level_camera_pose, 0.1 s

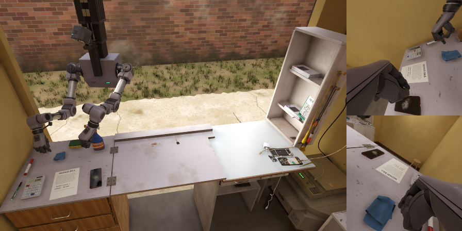R -840 987 1001, 14 99 7, 29 3 -96, 0, tips 21 44 80, 20 45 124, 5 43 74, -11 40 66, -27 37 60. L -528 875 940, 0 100 0, 69 0 73, 0, tips 14 -43 124, 21 -53 126, 5 -51 125, -12 -41 60, -27 -39 55. Base. Camera 1086, 0 57 82, 100 0 0
R290747500514599507529503404000t500500500i500500500m500500500r500500500l500500500 L368719485500600500569500573000t500500500i500500500m500500500r500500500l500500500 B500500500

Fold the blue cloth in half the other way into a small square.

Rt498494527i502526506m500503520 Lt500497499i500502499
